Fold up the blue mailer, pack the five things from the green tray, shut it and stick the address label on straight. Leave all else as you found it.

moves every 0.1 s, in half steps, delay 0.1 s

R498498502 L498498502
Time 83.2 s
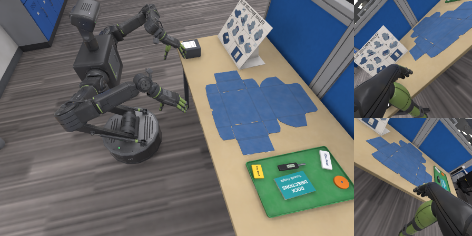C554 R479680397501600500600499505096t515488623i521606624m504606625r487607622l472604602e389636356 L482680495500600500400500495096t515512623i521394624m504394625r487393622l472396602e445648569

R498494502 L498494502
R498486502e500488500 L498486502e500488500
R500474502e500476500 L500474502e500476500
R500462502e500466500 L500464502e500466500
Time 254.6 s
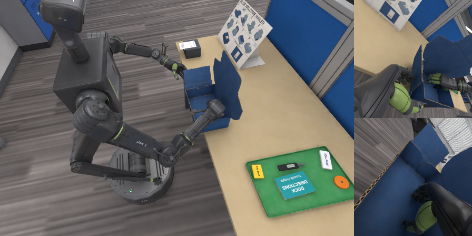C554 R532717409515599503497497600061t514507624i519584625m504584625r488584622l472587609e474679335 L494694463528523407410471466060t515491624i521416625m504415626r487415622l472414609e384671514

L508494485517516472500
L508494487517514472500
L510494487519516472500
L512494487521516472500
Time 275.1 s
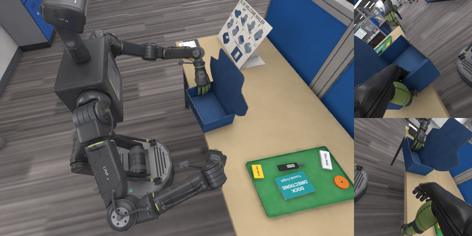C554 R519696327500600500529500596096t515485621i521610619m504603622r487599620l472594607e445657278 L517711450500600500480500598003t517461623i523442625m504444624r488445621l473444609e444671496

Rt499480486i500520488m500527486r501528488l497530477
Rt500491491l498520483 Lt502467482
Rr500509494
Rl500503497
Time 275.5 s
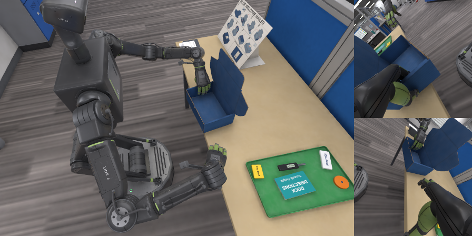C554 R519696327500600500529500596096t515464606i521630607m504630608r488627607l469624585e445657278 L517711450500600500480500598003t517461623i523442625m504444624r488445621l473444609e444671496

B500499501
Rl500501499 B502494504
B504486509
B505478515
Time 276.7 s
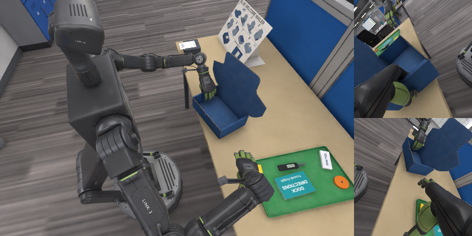C554 R552696315500600500509500600096t515464606i521630607m504630608r488631605l469625583e490657253 L525711436500600500461500592003t515461623i518442625m503444624r488445621l473444609e445671466

B518438543
B517439543
B517439543
B517441541
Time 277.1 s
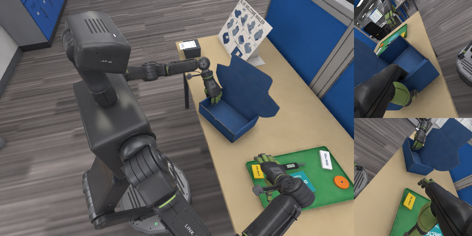C554 R574696311500600500496500600096t515464606i521630607m504630608r488631605l469625583e521657241 L532711427500600500450500586003t515461623i518442625m503444624r488445621l473444609e449671447

R498496502 B517444539
L498498502 B515447537
B514451535
B512456531
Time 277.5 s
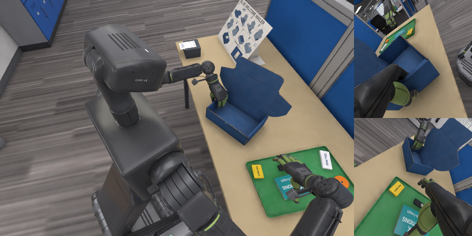C554 R595696311500600500484500599096t515464606i521630607m504630608r488631605l469625583e550657235 L539711421500600500440499580003t515461623i518442625m503444624r488445621l473444609e454671431

B510462527
B508468522
B507475517
B505482512
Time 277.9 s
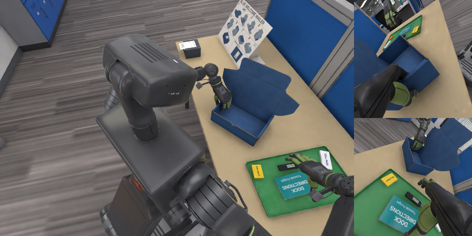C554 R607696311500600500477500597096t515464606i521630607m504630608r488631605l469625583e567657232 L544711417500600500434499576003t515461623i518442625m503444624r488445621l473444609e458671421

B503489508
hold
hold
L498498504500504500500
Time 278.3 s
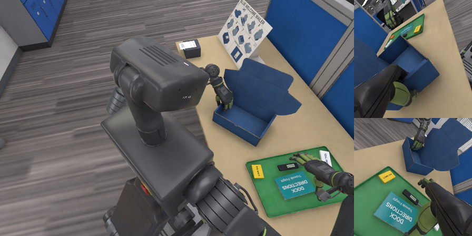C554 R609696312500600500476500597096t515464606i521630607m504630608r488631605l469625583e571657232 L544711417500600500433500575003t515461623i518442625m503444624r488445621l473444609e459671420

L502498504500508500500t502469484i501523489m502510495r500503499
L505496505500510500500
L505496505500510500500
L502498504500510500500
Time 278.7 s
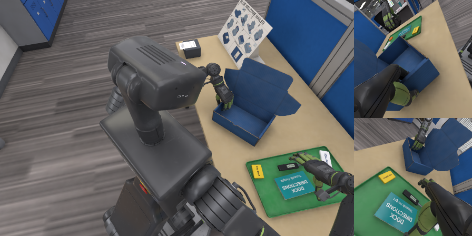C554 R609696312500600500476500597096t515464606i521630607m504630608r488631605l469625583e571657232 L545711418499600500439500579003t516461623i521442625m505444624r487446621l473444609e462670420

L499498506500510498500
L499498508500512498500
Rt500504504i500494505m500495505r500493506l502495506 L501498506502510500500
Rt500512510i500488510m500488510r500487510l503490511 L502502502502506500500
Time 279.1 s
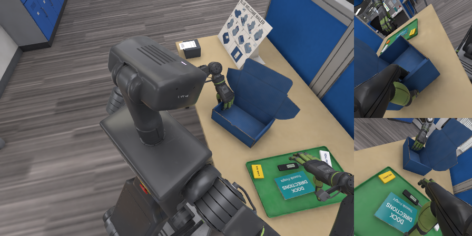C554 R609696312500600500476500597096t515465607i521629608m504629609r488630606l470624584e571657232 L546711420500600500445500583003t516461623i521442625m505444624r487446621l473444609e465668420

Rr500487510l502489511 L500504500500502500500t500475489i499517493m500507496
Rt500509507i500488509m500488509r500487509l501489510 Lt500491497i500506498m500502499r500501500
Rt500506504i500488508m500488508r500488508l500489509 L496500502t500501500i500499500m500499500r500499500l500499500
Ri500487507m500488506r500489506l500491507 Lt500503500i499497500m500497500r500496500l500496500
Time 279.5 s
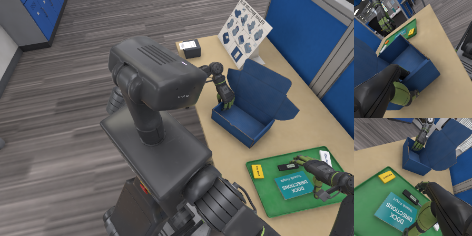C554 R609696312500600500476500597096t515477617i521614620m504614622r488613619l472610598e571657232 L546712420500600500446500584005t517463624i522441625m505443624r487445621l473444609e465668419

Rt500504502i500492504m500494503r500494503l500495504 Lt499504500i499495500m500495500r500495500l500494500
Rt500504503i500496502m500496502r500497501l500497502 Lt499515500i500486500m500486501r500486500l500487501
Rt500508504m500498501 Li499487500r500487501
Rt500504502i500497501m500497501 L498498500t499510501i500493500m499492501r500489500l500491500
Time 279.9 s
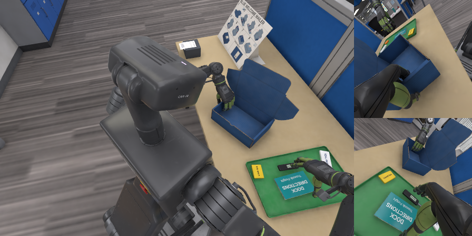C554 R609696312500600500476500597096t515483621i521606624m504606625r488606622l472604602e571657232 L546712420500600500445500584029t516475624i521429625m505431625r487433621l473432610e465668419

Rt500515503i500491503m500494501 Lr500495500l500494499
Rt500503501i499500500m501500500
Ri500503499m500501499 Li500501500
hold
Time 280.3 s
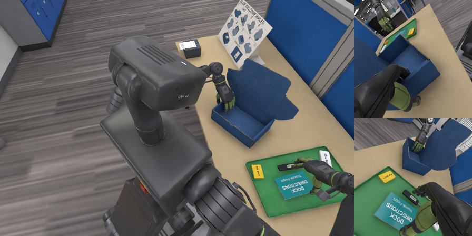C554 R609696312500600500476500597096t515490623i521603625m504604626r488606622l472604603e571657232 L546712420500600500445499584034t515478625i521428625m504429625r487428621l473426609e465668419

Rm500501500
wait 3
L498492500
R496508500 L498458500
R494518497 L498420502
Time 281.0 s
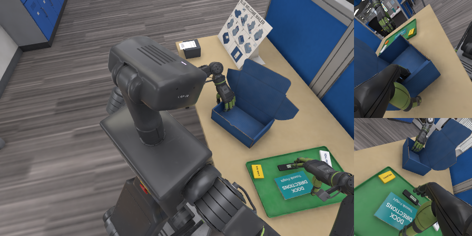C554 R609697312500600500476500597096t515489623i521605625m504605626r488606622l472604603e570657232 L546709420500600500445500584034t515478625i521429625m504429625r487428621l473426609e465667420

R494522497 L496406502
R494522497 L492412503t500503500i500497500m500497500r500497500l499497500
R494522497500502500500 L476432511502490496500
R494520497 L459454521505480491500t500502500
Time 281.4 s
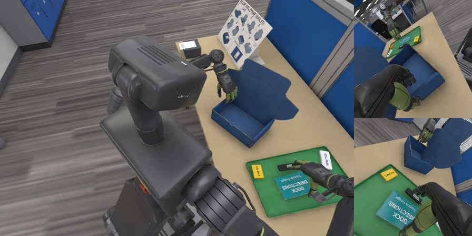C554 R609703311500600500477500597096t515489623i521605625m504605626r488606622l472604603e569659232 L544691421501600502443499582038t515480625i521427625m504427625r487426621l472424609e463662424

R494510499 L448472528508474487500l500499500
L444478532508472487500
R498498500 L444480532508472487500
L448482528508474487500
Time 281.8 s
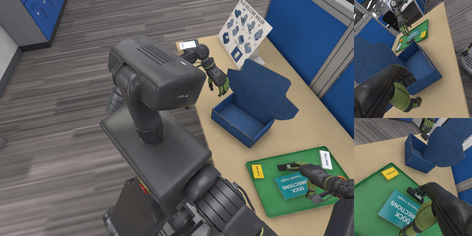C554 R608704311500600500477500597096t515489623i521605625m504605626r488606622l472604603e569659231 L533685428510599509427501569040t515481625i521426625m504426625r487425621l472423609e445664427

L468488516503484490500
hold
L498498500
hold
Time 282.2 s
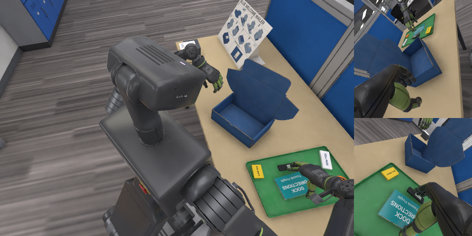C554 R608704311500600500477500597096t515489623i521605625m504605626r488606622l472604603e569659232 L529684430514598511423504563040t515481625i521426625m504426625r487425621l472423609e438664427

L498498500
hold
Lt500501500i500498501m500499500
Lt500508501i500491502m500495501r500506498l500501500
Lt500519501i501482502m501484502r501521487l503515497
Lt500526499i502474499m502475501r502533467l505531483
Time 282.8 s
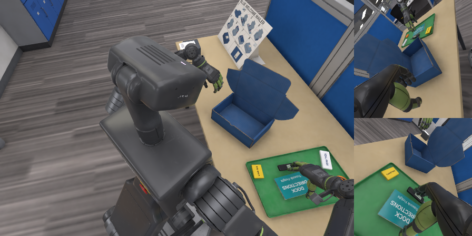C554 R608704311500600500477500597096t515489623i521605625m504605626r488606622l472604603e569659232 L529684430514598511423503564048t515485625i521420627m504423626r487429620l473424609e438664427

Lt500524497m502474499r503527454l506536462
Li501487497r502512461l504522458
Ll501507470
Lr500500493
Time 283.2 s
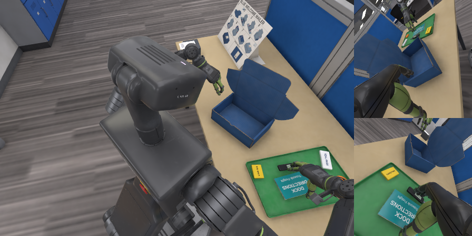C554 R608704311500600500477500597096t515489623i521605625m504605626r488606622l472604603e569659232 L529684430514598511423503564096t515511623i523396625m506395626r490460571l479462568e439664427

Lr500500498l500499497
R500516502 Lr500500498l501500499
R504546502 Ll500499499
R504560502
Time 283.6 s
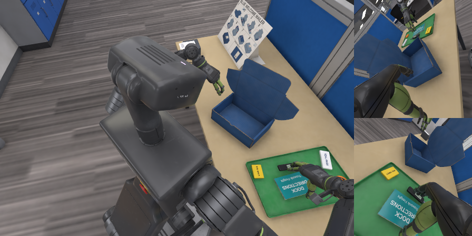C554 R608707311500600500477500597096t515489623i521605625m504605626r488606622l472604603e568662233 L529684430514598511423503564096t515512623i523394624m506394625r490460567l479462561e439664427

R502550502
R498530500
hold
R496504498
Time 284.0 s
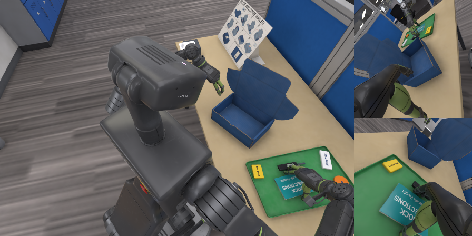C554 R609716311500600501477499597096t515489623i521605625m504605625r488606622l472604603e567665234 L529684430514598511423503564096t515512623i523394624m506394625r490460566l478461560e439664427

hold
R498502500
hold
Rt500508501i500496501m500495500r500496500l500497502
Rt500510501i500495501
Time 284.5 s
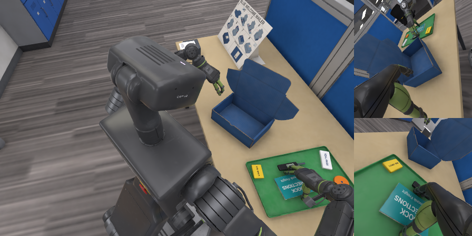C554 R609716311500600501477499597096t515490623i521603625m504605625r488605622l472603603e567665235 L529684430514598511423503564096t515512623i523394624m506394625r490460566l478461560e439664427

Rm500494500r500496500l500497502
Rt500502501i500504499m500494501r500496500l500497501
Rm500493501r500496500l500497502
Rr500496500l500495502
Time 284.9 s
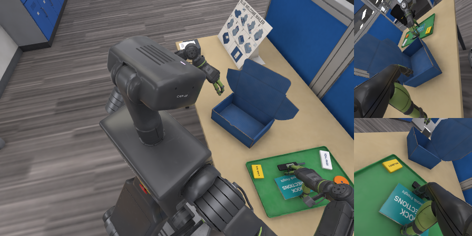C554 R609716312500600501477499597091t515496624i521602626m504602625r488599622l472597606e567665235 L529684430514598511423504564096t515512623i523394624m506394625r490460566l478461560e439664427

Rt500499500i500502499r500496500l500495502
Rm500494501r499500500l500498501
Rl500493502
Rr500501500l500491502
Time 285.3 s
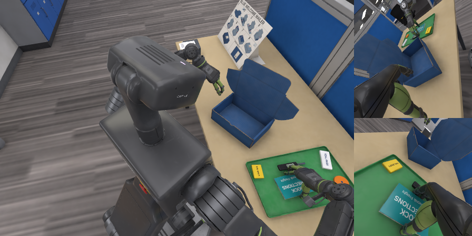C554 R609716312500600501477499597090t515495624i521600626m504600625r487598622l472592608e567665235 L529684430514598511423504564096t515512623i523394624m506394625r490460566l478461560e439664427

R498502496498500500500m500499500
Rt500506501i500501500m500498500l500509497
Rt500511502i500498501m500497501r500499500
Rt500516502i500496501m500495501r500498500
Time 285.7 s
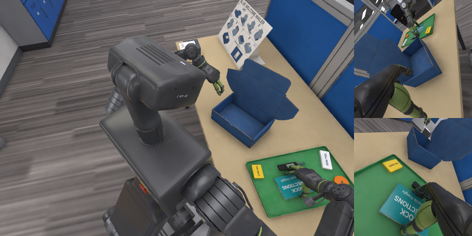C554 R609716312500600501477499597088t515497625i521601626m504600625r488599622l472594607e567665235 L529684430514598511423503564096t515512623i523394624m506394625r490460566l478461560e439664427

Rt500513502i500494502m500494501
R498496498m500493500r500497500
R498486498t500511501
R498472498m500495500r500497501
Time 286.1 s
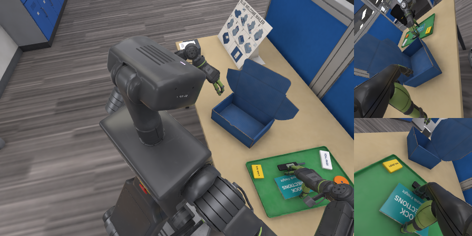C554 R609716311500600501477499597086t515498625i521599626m504598625r488598621l472597606e567665234 L529684430514598511423503564096t515512623i523394624m506394625r490460566l478461560e439664427

R498458498t500513501i500496501r500497501
R498450500
R498448500
R498464500
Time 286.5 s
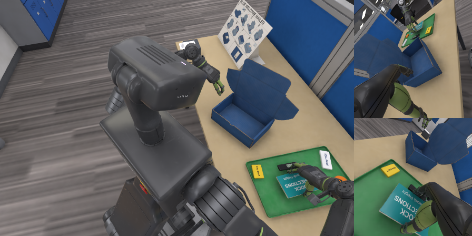C554 R609706311500600500477500597086t515497625i521599626m504598625r487597622l472597606e569661233 L529684430514598511423503564096t515512623i523394624m506394625r490460566l478461560e439664427

R498484500
hold
hold
hold
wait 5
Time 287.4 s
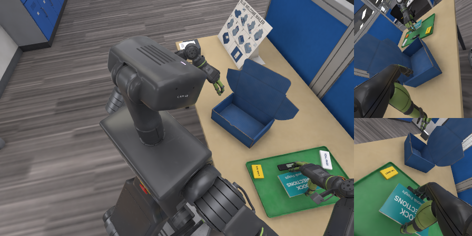C554 R609704311500600500477499597086t515497625i521599626m504598625r487597622l472597606e569660233 L529684430514598511423503564096t515512623i523394624m506394625r490460566l478461560e438664427

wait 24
R479478538500514498500
R461458576500530498500
R453450591500536500500
R453450591500536500500
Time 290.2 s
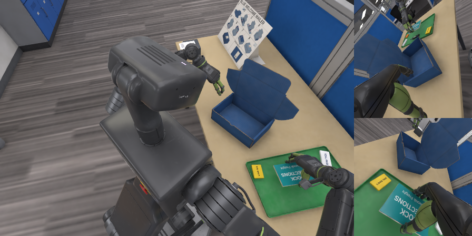C554 R603698324500600500494500600086t515497625i521599626m504598625r487597622l472597606e571662236 L529684430514598511423503564096t515512623i523394624m506394625r490460566l478461560e439664427

R453452589502534498500
R453456587502534498500
R453466589502536500500
R453474593502536500500
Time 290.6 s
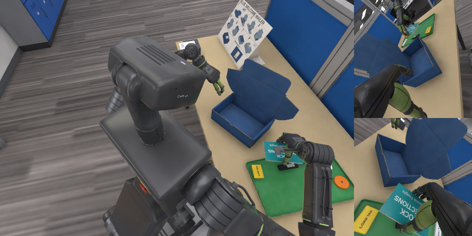C554 R593690344500600500521500598086t515497625i521599626m504598625r487597622l472597606e574667251 L529684430514598511423503564096t515512623i523394624m506394625r490460566l478461560e439664427

R452484595500534500500
R452492597500534498500
R450498597502536498500
R452498595502536498500
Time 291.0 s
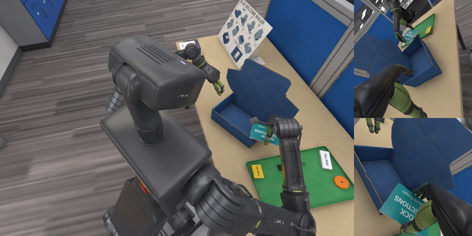C554 R583688365500600500546500589086t515497625i521599626m504598625r487597622l472597606e574675276 L529684430514598511423503564096t515512623i523394624m506394625r490460566l478461560e438664427

R452498595500534500500
R452498595500534500500
R453500593500534498500
R455506587502532498500e472480597
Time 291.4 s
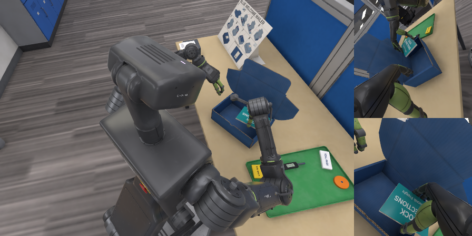C554 R573689387500600499568500574086t515497625i521599626m504598625r487597622l472597606e567676302 L529684430514598511423503564096t515512623i523394624m506394625r490460566l478461560e438664427

R469534561502522498500e481488554
R484564532502512498500e478510517
R495586509502506500500e477528489
R498590500
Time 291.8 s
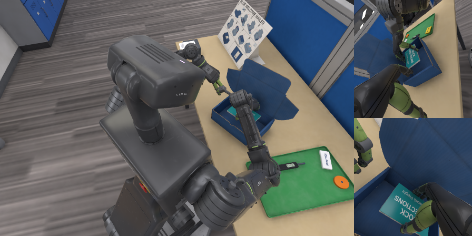C554 R568701397501600500576499565086t515497625i521599626m504598625r487597622l472597606e562677308 L529684430514598511423504564096t515512623i523394624m506394625r490460566l478461560e438664427

R500580496
R500560498
R500532496
R498508496
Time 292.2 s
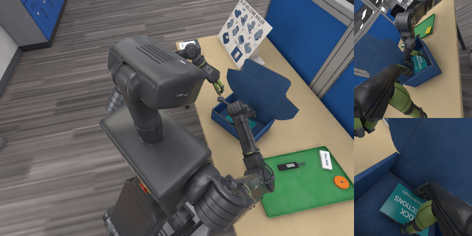C554 R568715396501600500576499565086t515497625i521599626m504598625r487597622l472597606e559681305 L529684430514598511423504564096t515512623i523394624m506394625r490460566l478461560e438664427

hold
hold
R500498498
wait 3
R500502498
R500506498
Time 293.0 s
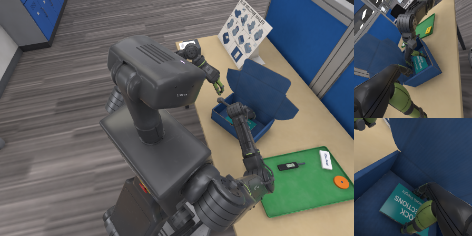C554 R568716396501600500576499565086t515497625i521599626m504598625r487597622l472597606e559682305 L529684430514598511423504564096t515512623i523394624m506394625r490460566l478461560e438664427

R498508496
R498508496
R500508498
R500498498
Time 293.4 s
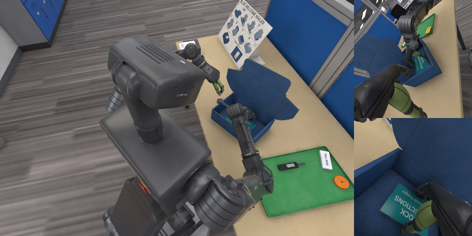C554 R568717396501600500576499565086t515497625i521599626m504598625r487597622l472597606e558682304 L529684430514598511423504564096t515512623i523394624m506394625r490460566l478461560e438664427

hold
hold
hold
hold
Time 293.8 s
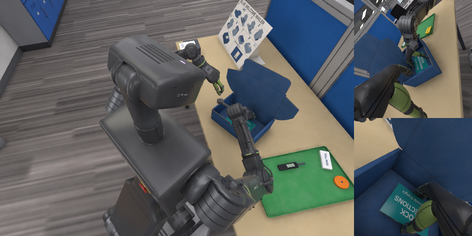C554 R568717396501600500576499565086t515497625i521599626m504598625r487597622l472597606e558682304 L529684430514598511423504564096t515512623i523394624m506394625r490460566l478461560e438664427

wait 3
Rt499513501m500497500r501499500
Rt500506501i500499500m500499500r500499500 L502498496
R500492498t500499500i500501500m500501500r500501500 L503498494502498500500
R500464498t500497500i500502499m500502500r500502500l500502499
R500432498t500496500i500505498m500504500r500505500l500504498
R500416498t500495499m500507500r500507500l500505498
